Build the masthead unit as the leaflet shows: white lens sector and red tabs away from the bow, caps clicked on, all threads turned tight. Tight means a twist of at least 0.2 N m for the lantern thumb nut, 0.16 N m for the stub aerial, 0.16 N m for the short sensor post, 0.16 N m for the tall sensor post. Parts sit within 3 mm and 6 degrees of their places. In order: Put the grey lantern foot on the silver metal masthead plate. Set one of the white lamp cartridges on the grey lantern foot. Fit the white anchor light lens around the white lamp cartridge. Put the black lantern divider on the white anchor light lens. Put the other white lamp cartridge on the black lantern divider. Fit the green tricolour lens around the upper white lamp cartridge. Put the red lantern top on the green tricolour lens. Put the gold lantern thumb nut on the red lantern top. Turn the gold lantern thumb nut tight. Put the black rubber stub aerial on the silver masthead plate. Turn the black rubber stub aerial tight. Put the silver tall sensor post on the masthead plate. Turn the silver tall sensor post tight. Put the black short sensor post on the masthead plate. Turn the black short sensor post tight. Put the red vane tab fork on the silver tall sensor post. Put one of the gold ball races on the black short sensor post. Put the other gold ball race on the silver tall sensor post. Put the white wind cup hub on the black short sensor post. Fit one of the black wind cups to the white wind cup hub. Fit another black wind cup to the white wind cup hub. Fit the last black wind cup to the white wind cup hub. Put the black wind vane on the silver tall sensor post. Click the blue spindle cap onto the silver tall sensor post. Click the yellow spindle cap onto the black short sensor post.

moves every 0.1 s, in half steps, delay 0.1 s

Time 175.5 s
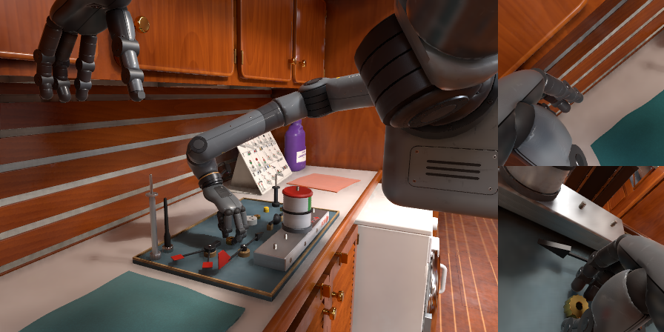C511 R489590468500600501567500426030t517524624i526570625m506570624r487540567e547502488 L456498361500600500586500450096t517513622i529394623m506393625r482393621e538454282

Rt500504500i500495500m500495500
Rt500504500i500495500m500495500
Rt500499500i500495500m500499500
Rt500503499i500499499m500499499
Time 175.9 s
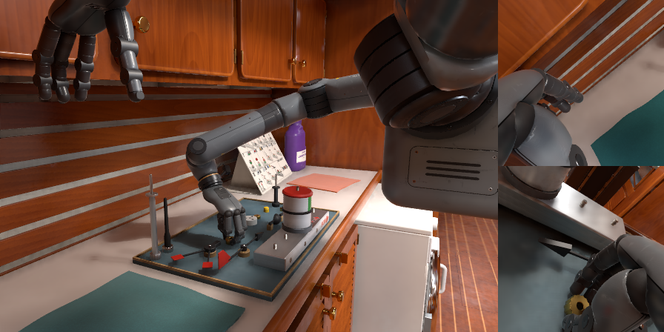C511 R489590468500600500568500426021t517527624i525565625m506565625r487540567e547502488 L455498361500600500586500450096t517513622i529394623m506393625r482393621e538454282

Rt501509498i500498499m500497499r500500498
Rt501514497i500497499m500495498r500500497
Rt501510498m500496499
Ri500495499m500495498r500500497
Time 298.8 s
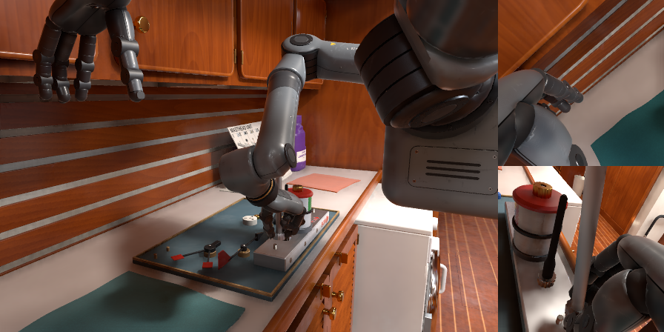C511 R518574435494594534593493536016t516529624i525560624m506562624r486543556e532478466 L455498361500600500586500450096t517513622i529394623m506393625r482393621e538454282

hold
R500500500
hold
hold
R497500509510500498500
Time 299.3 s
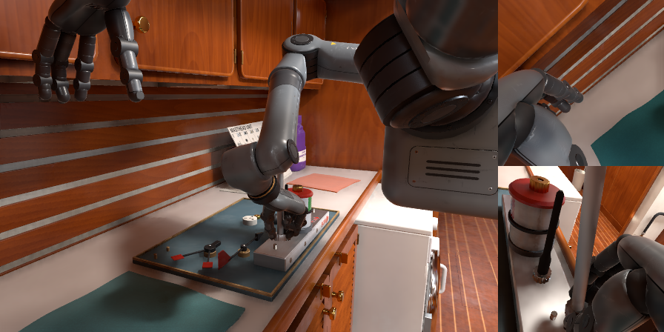C511 R519574434494595531593494537016t516529624i525560624m506562624r486543556e533478468 L455498361500600500586500450096t517513622i529394623m506393625r482393621e538454282

R492502517521500498500
R491504519528500499500
R492508517528500499500e483512460
R495516511517500499500e486514468
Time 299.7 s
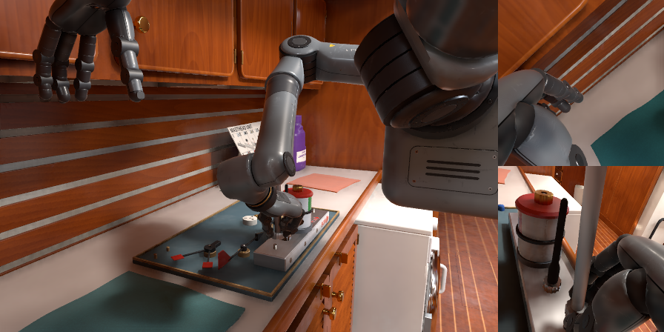C511 R517574438495589546593487535016t516529624i525560624m506562624r486543556e531480463 L455498361500600500586500450096t517513622i529394623m506393625r482393621e538454282

R499520504
R501514501
R501506501500500500500
hold
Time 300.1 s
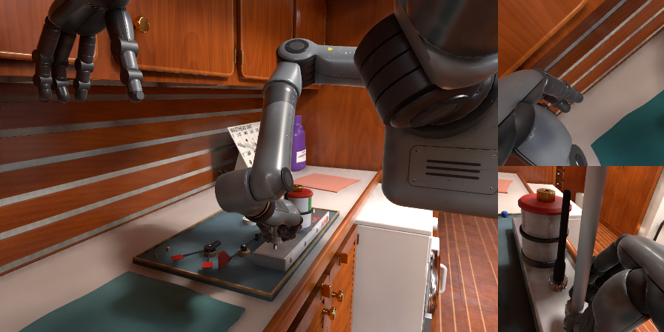C511 R517578439495587550593485534016t516529624i525560624m506562624r486543556e529482459 L455498361500600500586500450096t517513622i529394623m506393625r482393621e538454282

hold
hold
R500500500
R500502500
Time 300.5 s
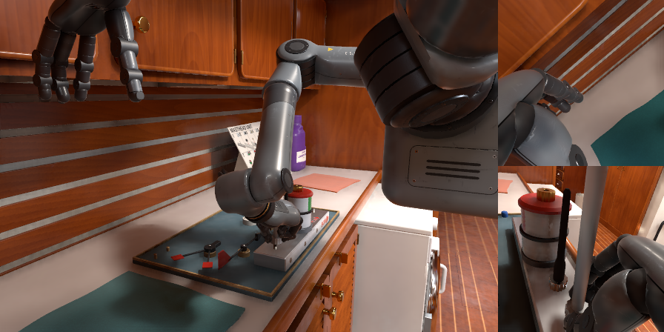C511 R517578439495586550593485534016t516529624i525560624m506562624r486543556e529482459 L455498360500600500586500450096t517513622i529394623m506393625r482393621e538454282

R500504500
R500504500
R500504500
R500500500
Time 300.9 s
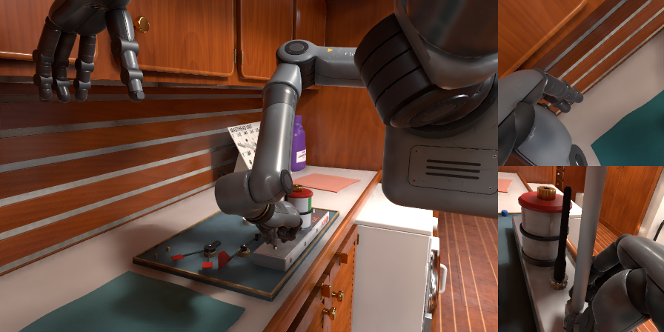C511 R517578439495586550593485534016t516529624i525560624m506562624r486543556e529483459 L455498361500600500586500450096t517513622i529394623m506393625r482393621e538454282

hold
hold
hold
hold
